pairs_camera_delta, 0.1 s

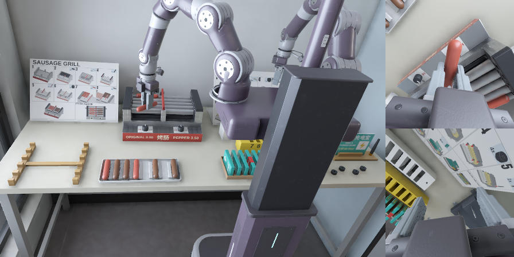R 431 -254 1436, -10 84 54, 39 -46 79, 94. L -203 -105 1244, -11 84 53, -73 -43 52, 21. Base. Camera 1610, 10 -84 -53

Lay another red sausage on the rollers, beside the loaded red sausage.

R: position x=+0 y=+0 z=+0 rotation rx=+0.0 ry=+0.0 rz=+0.1 | L: position x=-6 y=-25 z=+35 rotation rx=-0.9 ry=+8.4 rz=+5.2 grip=-3
